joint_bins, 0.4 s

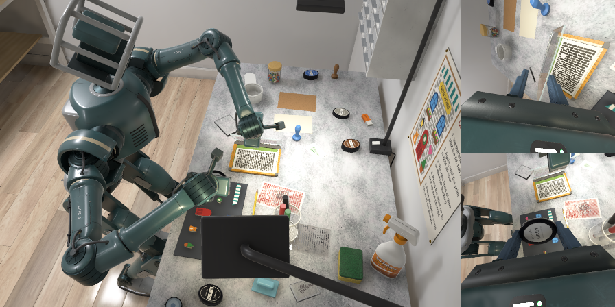R joints 92 69 -74 112 -50 74 -47, 396 -179 211, -1 71 -70, 100 1 -1, 69. L joints 120 -3 -127 77 -68 103 63, 474 101 147, 0 67 -74, 1 -74 -67, 40. Torso joints 271. Base. Camera 590 -864 1086, -14 67 -73, 98 19 -2

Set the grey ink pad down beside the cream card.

128 128 128 128 128 128 128 144 132 144 134 139 130 118 129 78 128 128 128 128
